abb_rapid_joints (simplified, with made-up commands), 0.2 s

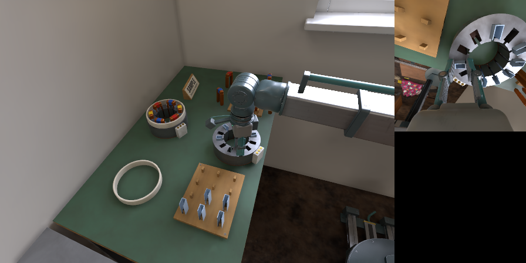R joints 2 92 123 123 0 -92 -28, 756 -30 70, 0 0 -100, 43 -90 0, 26. Torso joints 581. Base. Camera 664 434 620, 33 -63 -70, -92 -38 -9
MoveAbsJ [2.4,92.2,123.2,123.2,-0.1,-92.1,-27.5], v10, fine, tool0;
g_MoveTo 25.9;
Set_torso [580.7];
Set_base [0.0,0.0,0.0];

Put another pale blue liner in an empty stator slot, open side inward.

g_MoveTo 31.5;
Set_base [0.0,0.1,0.0];
